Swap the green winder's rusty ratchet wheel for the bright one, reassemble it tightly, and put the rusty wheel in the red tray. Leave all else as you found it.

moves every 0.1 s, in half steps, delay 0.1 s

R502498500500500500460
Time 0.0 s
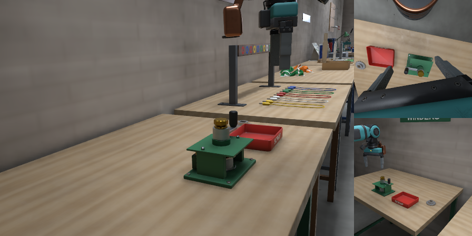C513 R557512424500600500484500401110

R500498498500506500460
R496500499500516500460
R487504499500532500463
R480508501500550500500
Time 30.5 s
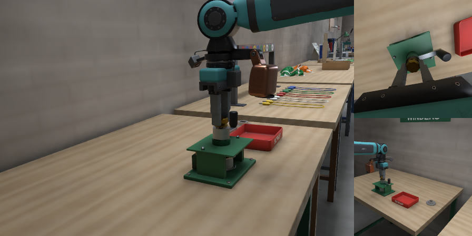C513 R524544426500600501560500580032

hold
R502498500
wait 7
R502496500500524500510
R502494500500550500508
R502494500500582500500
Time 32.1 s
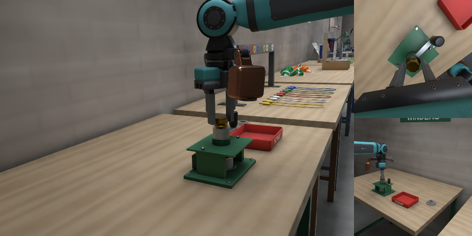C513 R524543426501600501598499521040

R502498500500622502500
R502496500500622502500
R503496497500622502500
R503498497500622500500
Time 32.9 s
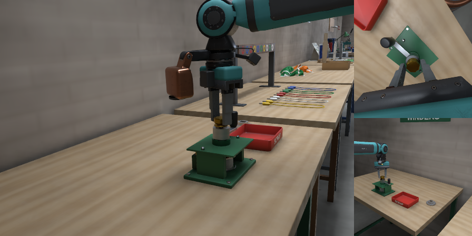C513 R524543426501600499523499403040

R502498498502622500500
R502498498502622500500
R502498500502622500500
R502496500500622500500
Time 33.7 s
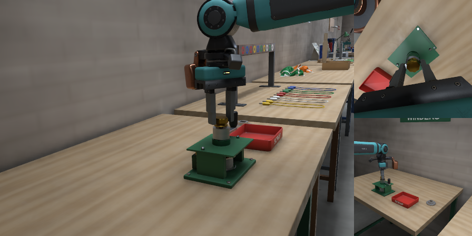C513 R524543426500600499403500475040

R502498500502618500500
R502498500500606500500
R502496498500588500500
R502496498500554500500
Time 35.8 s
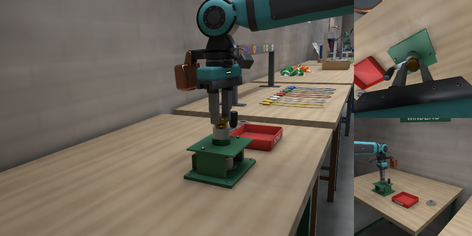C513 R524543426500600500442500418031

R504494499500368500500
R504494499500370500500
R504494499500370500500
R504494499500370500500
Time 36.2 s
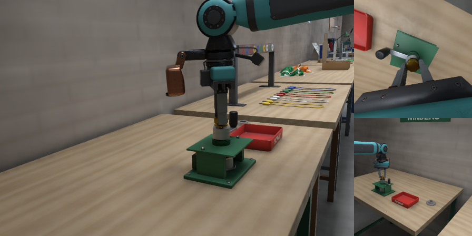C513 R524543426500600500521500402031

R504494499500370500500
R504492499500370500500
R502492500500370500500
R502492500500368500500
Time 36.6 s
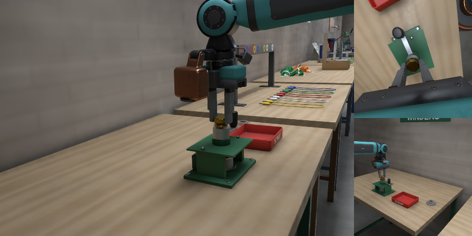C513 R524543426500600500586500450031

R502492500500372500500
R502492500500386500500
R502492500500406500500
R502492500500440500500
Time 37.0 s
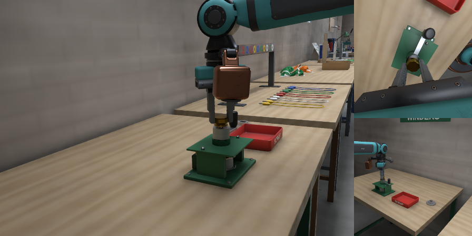C513 R524543426500600500597500524031

hold
hold
hold
hold
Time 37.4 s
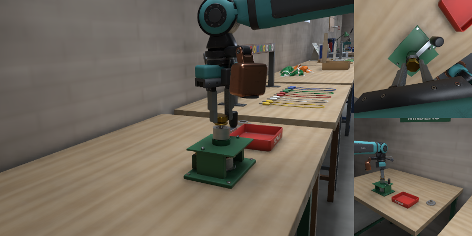C513 R524542426500600500591500542031

hold
R502482500
R500470500500504500500
R487462505500522500500
R470470511500544500500
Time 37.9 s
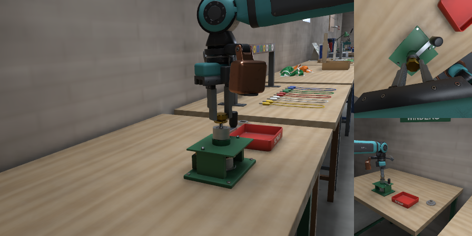C513 R524539426500600500592500540031

R451492517500566500500
R439516520500580500500
R435532521500586500500
R433536523500588500500
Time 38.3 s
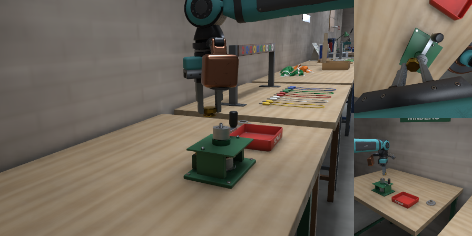C513 R514539429501600500600499499031

R433536523500590502500
R433536523500590502500
R433536523500590502500
R435538523500590500500
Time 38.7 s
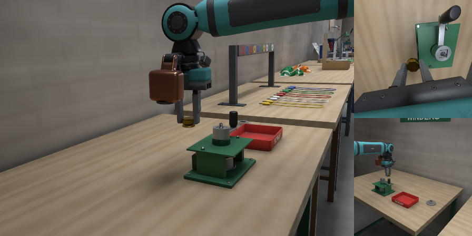C513 R502546434501600500584499445031

R435544523502590500500
R437554522502586500500
R447568518502570502500
R462580513500552502500
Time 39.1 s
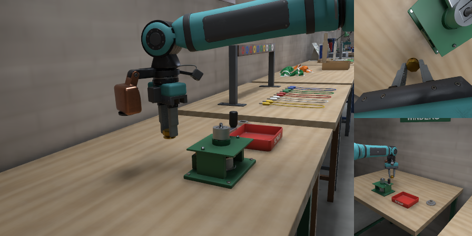C513 R490555438501600500542499409031

R481576506500530502500
R492564502500516502500
R498544498
R502528498
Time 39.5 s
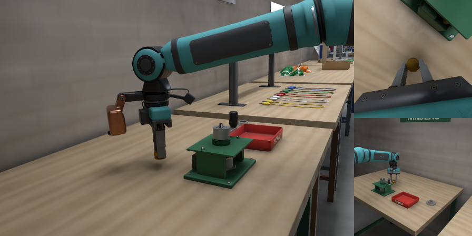C513 R486569440500600500524500403031

R502514498
hold
hold
R502498498500500500524
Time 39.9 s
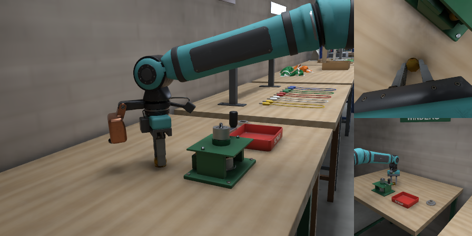C513 R486572439500600500524500403031

hold
hold
hold
hold
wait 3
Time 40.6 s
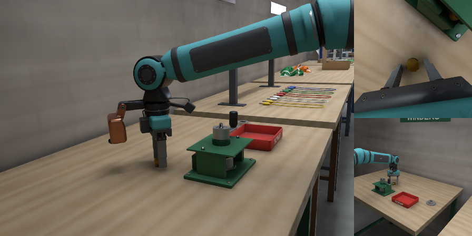C513 R486572439500600500524500403055

R502494500
R500482500
R502466500
R511442493499504504500
R526424488498512509500
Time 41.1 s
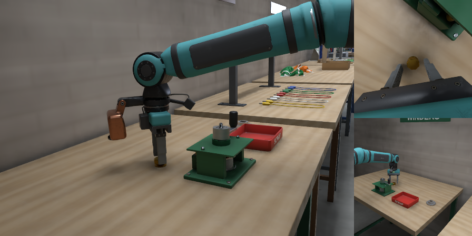C513 R486567439500600500523500403055

R552418478498524519500
R575424469498536529500
R592432463498542535500
R598436461500546537500
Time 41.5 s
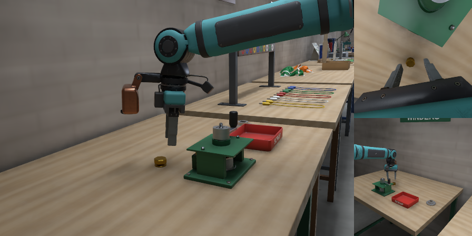C513 R498553435484599500504500400055

R598438463503546538500
R597440466506546538500
R593450469508542535500
R582468473509538529500
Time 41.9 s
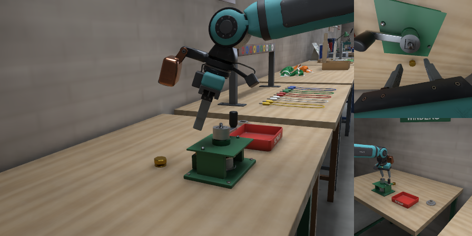C513 R515543429462592510475500403055

R557500481507526521500
R532528489505514511500
R511540495
R503530497
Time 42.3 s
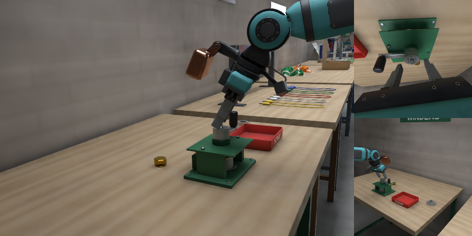C513 R523546426455588518463500407055

R502514500
hold
hold
hold
R502498498500500500460
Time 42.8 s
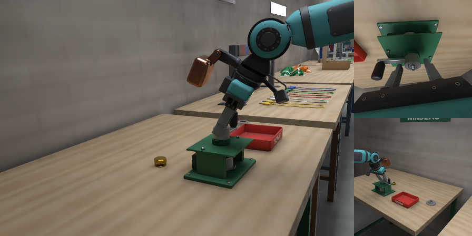C513 R523548426455588518463500407055

R502498498500500500460
R502498498500500500460
R502498500500500500490
R502494500500500500490
R502482500500500500490
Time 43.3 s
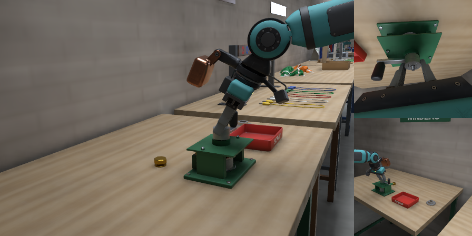C513 R523548426456588518463500407039

R502466500
R503442497
R509428494
R534444478
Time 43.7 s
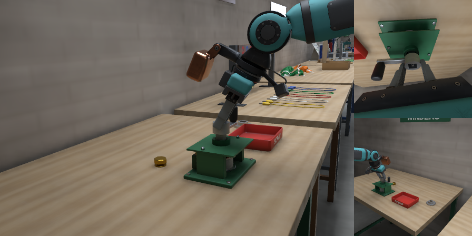C513 R523542426456588518463500407039

R563478459
R584518444
R589548441500498500500
R584574444
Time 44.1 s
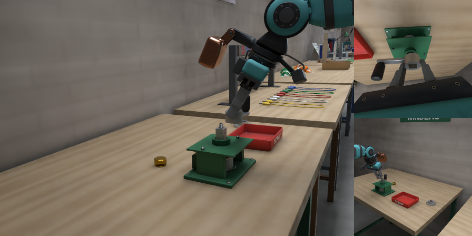C513 R534539419455588518463500407039

R573588451
R555594463
R539592475500498500500
R524582486
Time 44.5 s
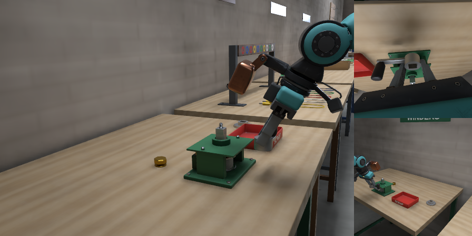C513 R546556411455588517464500407038

R515568493
R507546496
R504530499
R502512500
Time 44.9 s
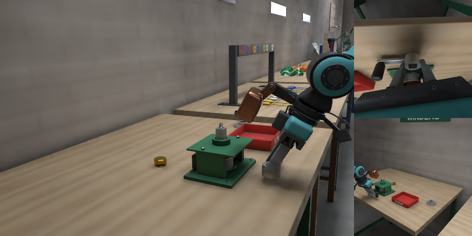C513 R548568409455588517465500406038

hold
hold
hold
R502498500500500500519
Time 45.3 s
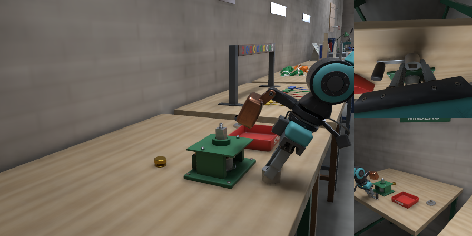C513 R548569409455588517465500406038

hold
hold
hold
R500492500
R502478500
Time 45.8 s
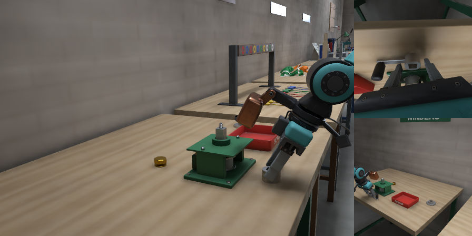C513 R548569409455588517465500406057

R498456500
R495434503
R480416513
R465408524500502500500
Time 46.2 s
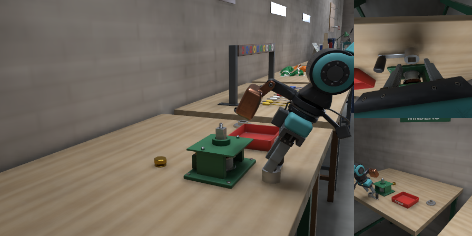C513 R547561410455588517465500406057

R443412539
R428424551500502500500
R417438558500502500500
R413448559
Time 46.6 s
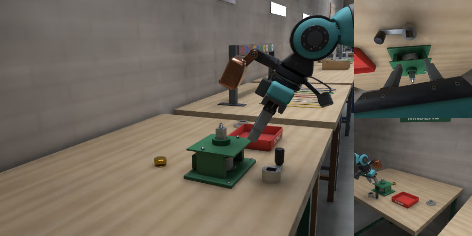C513 R536546417455588517464500407057

R423478550500502502500
R449522536
R473554518
R491560506
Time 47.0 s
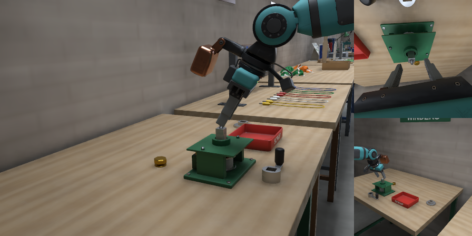C513 R523545426456588517463500407057

R500550500
R502536500
R502520500
hold
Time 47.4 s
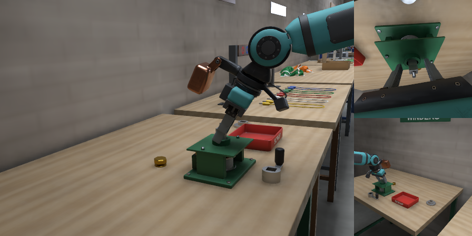C513 R523554426455588518463500407057

R502500498
hold
hold
hold
R502498500500500500460
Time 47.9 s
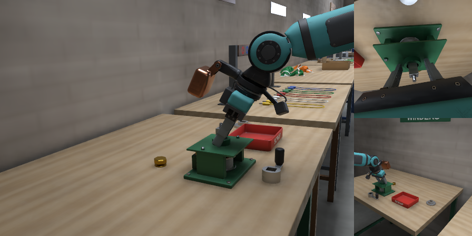C513 R523554426455588518463500407057

R502498500500500500460
R502498500500500500460
R502498500500500500490
R502488500500500500490
R502474500500500500490
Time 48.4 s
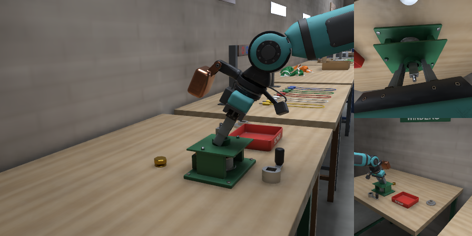C513 R523554426455588518463500407042

R502450500
R502428498
R498410492
R490402484
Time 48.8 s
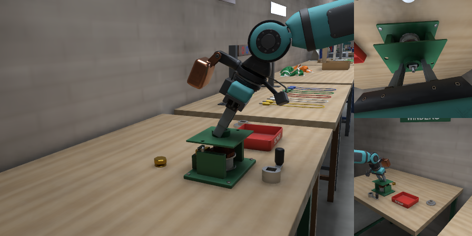C513 R523545426455588518463500407042

R473422461500496500500
R452462431500492500500
R434504406500490500500
R427528395500490502500
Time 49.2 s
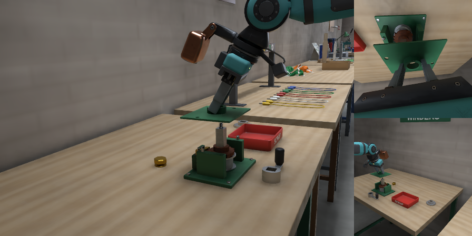C513 R517534418455588517466500406042

R427538394498490502500
R430546397498490502500
R433560402498490500500
R441576413500492500500
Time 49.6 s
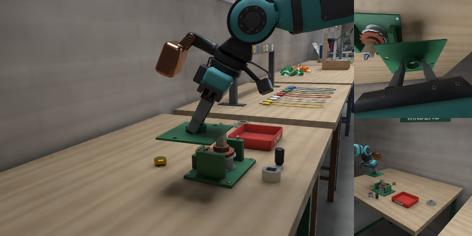C513 R503542399454588514471500404042

R453590429500492500500
R468598448
R480594468
R490582484498498500500
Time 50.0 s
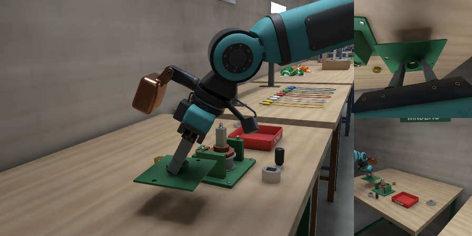C513 R494559386454588512475500403042

R497562495
R502542500
R502522500
R504510499
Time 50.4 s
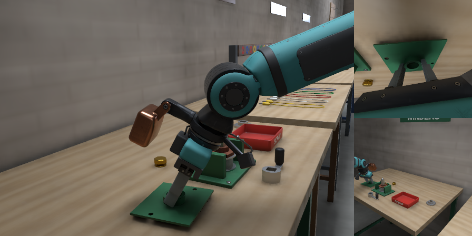C513 R493570385454588511476499403042

R502500500
hold
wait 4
R500498502
hold
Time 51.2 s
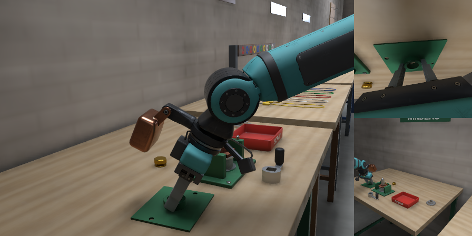C513 R493571385454588511476500403042

hold
hold
R502498500500500502512
hold
hold
